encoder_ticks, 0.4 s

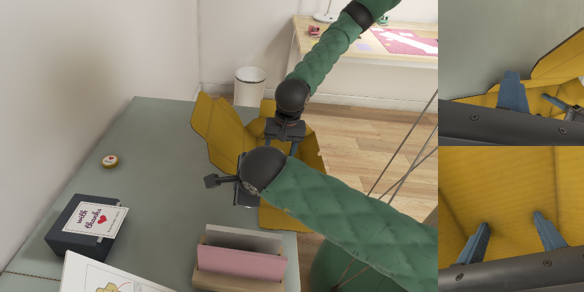R joints 25 30 -69 101 34 -84 -27, 531 -44 765, 0 0 -100, 100 2 0, 65. L joints 8 32 -33 100 52 -61 31, 643 152 819, 21 -52 -83, 1 -85 53, 0. Torso joints 946. Base. Camera 637 595 1328, 10 -75 -65, -99 -14 2
2337,2386,1258,3201,2432,1097,1742,65,2136,2415,1677,3190,2642,1351,2406,0,946,0,0,2048

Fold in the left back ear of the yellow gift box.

2335,2384,1257,3194,2430,1104,1740,65,2147,2380,1659,3135,2625,1375,2389,0,945,0,0,2048
